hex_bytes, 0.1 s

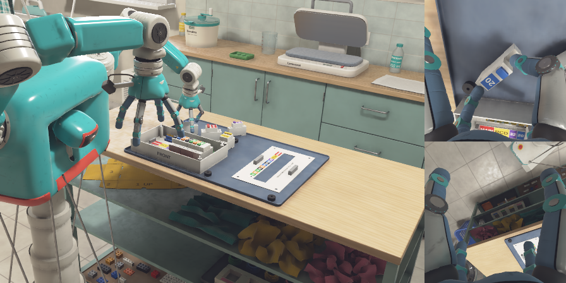R -125 389 938, 0 100 0, 25 0 97, 126, tips 0 -73 123, 72 0 123, 0 72 123, -72 0 123. L -73 687 1760, -4 98 20, 98 0 21, 51, tips 0 33 123, 94 0 111, 0 -31 122, -96 0 109. Base. Camera 756, 1 40 91, 100 -4 0

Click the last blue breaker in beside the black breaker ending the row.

8008008008008008000008008008008008008008008008008008008007FA7FF806800800800B2E800800800800800800800800800800800800800800800
